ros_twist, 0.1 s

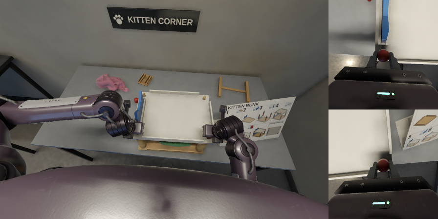R 376 -190 269, 26 0 -97, 0 -100 0, 32. L 362 168 291, 34 0 -94, 0 -100 0, 33. Base. Camera 122 7 879, 52 5 -85, 10 -100 0

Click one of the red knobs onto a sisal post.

right_twist: {linear: {x: 0.004, y: 0.001, z: -0.029}, angular: {x: 0.00, y: 0.00, z: 0.00}}
right_gripper: {position: 0.000}
left_twist: {linear: {x: 0.000, y: 0.000, z: 0.000}, angular: {x: 0.00, y: 0.00, z: 0.00}}
left_gripper: {position: 0.000}
cmd_vel: {linear: {x: 0.000, y: 0.000}, angular: {z: 0.00}}
